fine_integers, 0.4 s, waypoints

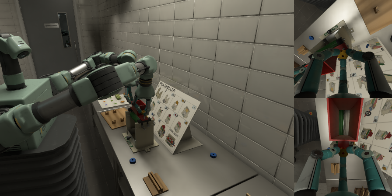R 540 60 217, -5 14 -99, 97 -23 -8, 20, tips 0 -18 146, 15 10 147, -15 9 147. L 499 211 215, 4 -14 -99, -22 96 -15, 20, tips 0 17 146, 15 -9 146, -17 -9 146. Base. Camera 428 -771 618, 14 92 -37, 99 -16 -2
53987,5983,21724,-23589,-18475,-725,1953,0,-1763,14573,1540,960,14656,-1503,898,14684,49949,21136,21547,-3540,30893,-2265,1956,0,1692,14596,1497,-917,14610,-1672,-875,14598,0,0,0

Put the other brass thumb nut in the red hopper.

53979,5803,21704,-23591,-18473,-731,524,100,-808,14114,103,109,13890,-98,238,13973,50047,20902,21602,-3531,30889,-2264,486,0,812,14184,318,-308,14028,-414,-206,13983,-3,0,0
